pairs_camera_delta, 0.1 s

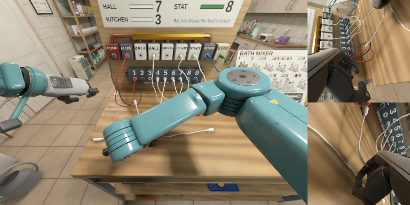R 11 151 412, 38 72 59, 15 -67 72, 0, tips 16 42 107, 19 51 108, 7 45 63. L -257 -16 375, -31 27 91, -85 35 -39, 12, tips 18 -28 106, 17 -66 107, 6 -43 74. Base. Head 0 41. Camera 412, 0 -75 -66

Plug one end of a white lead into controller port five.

R: position x=-1 y=-1 z=-3 rotation rx=+0.2 ry=-0.5 rz=-0.5 thumb thumb_x=+2 thumb_y=+7 thumb_z=-4 index index_x=+1 index_y=-7 index_z=-4 middle middle_x=+0 middle_y=+0 middle_z=+0 | L: position x=+0 y=+0 z=-1 grip=-1 thumb thumb_x=+0 thumb_y=+0 thumb_z=+0 index index_x=+0 index_y=+0 index_z=+0 middle middle_x=+0 middle_y=+0 middle_z=+0 | base forward=+0 left=+0 turn_left=+0.0
